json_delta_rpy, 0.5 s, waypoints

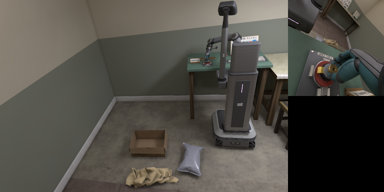R 376 269 53, 1 -1 -100, -86 51 -1, 21, tips 12 22 104, 20 56 105, 5 56 105. Base. Camera -1815 417 948, 81 27 -52, 22 -96 -16

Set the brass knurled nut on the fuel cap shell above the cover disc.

{"arm": {"position": {"x": -1.4, "y": 0.0, "z": -1.2}, "rotation": {"roll": 0.3, "pitch": 0.0, "yaw": -72.8}, "grip": 0.07, "thumb": {"thumb_x": 2.0, "thumb_y": 11.3, "thumb_z": -3.0}, "index": {"index_x": -1.1, "index_y": -6.4, "index_z": -2.2}, "middle": {"middle_x": 0.0, "middle_y": -5.3, "middle_z": -1.8}}}
